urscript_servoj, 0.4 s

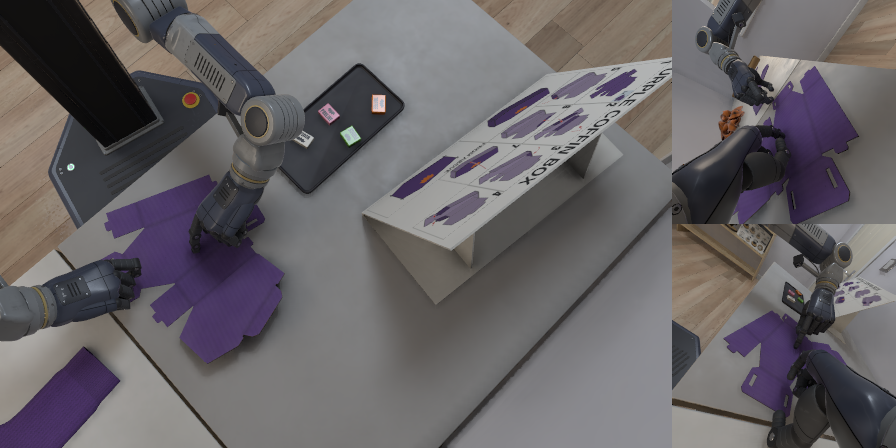R joints 6 21 -5 76 43 -94 -84, 454 -97 17, 1 7 -100, 4 100 7, 29, tips 16 16 107, 16 77 107, 6 43 74, -10 40 66, -21 39 60. L joints -19 14 30 83 38 -85 -100, 473 104 7, 27 -8 -96, -7 99 -11, 0, tips 33 -78 95, 29 -110 121, 5 -40 64, -10 -38 59, -22 -37 55. Torso joints 585. Base. Camera 758 126 916, -22 14 -97, 54 84 0
servoj([0.0995, 0.3643, -0.0825, 1.3334, 0.7505, -1.6471, -1.4702]) # right
rq_move(179) # right
set_thumb([0.016, 0.016, 0.107]) # right
set_index([0.016, 0.077, 0.107]) # right
set_middle([0.006, 0.043, 0.074]) # right
set_ring([-0.010, 0.040, 0.066]) # right
set_little([-0.021, 0.039, 0.060]) # right
servoj([-0.3392, 0.2503, 0.5184, 1.4413, 0.6552, -1.4922, -1.7454]) # left
rq_move(255) # left
set_thumb([0.033, -0.078, 0.095]) # left
set_index([0.029, -0.110, 0.121]) # left
set_middle([0.005, -0.040, 0.064]) # left
set_ring([-0.010, -0.038, 0.059]) # left
set_little([-0.022, -0.037, 0.055]) # left
set_torso([0.585])
set_base([0.000, 0.000, 0.0000])

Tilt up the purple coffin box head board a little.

servoj([0.0996, 0.3669, -0.0832, 1.3076, 0.7489, -1.6347, -1.4845]) # right
set_thumb([0.016, 0.017, 0.106]) # right
set_middle([0.006, 0.044, 0.074]) # right
servoj([-0.3472, 0.2440, 0.5069, 1.4332, 0.6010, -1.4682, -1.7423]) # left
set_index([0.028, -0.084, 0.126]) # left
set_middle([0.005, -0.040, 0.065]) # left
set_ring([-0.010, -0.038, 0.058]) # left
set_base([0.000, 0.000, 0.0003])
